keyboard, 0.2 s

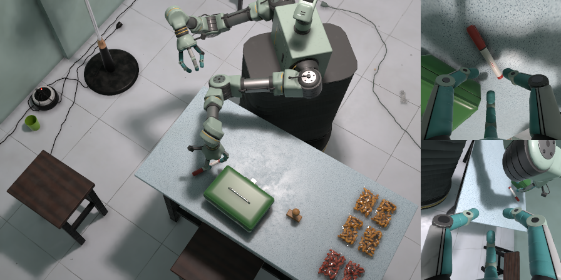R -92 1797 1219, 36 60 -71, -72 -30 -62, 50, tips 0 -33 146, 28 17 147, -28 17 147. L -15 1901 816, 2 100 -3, -49 3 87, 50, tips 0 33 147, 29 -17 146, -28 -17 146. Camera 2678, -1 90 43, 100 2 0

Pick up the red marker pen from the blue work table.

L> f21 s1
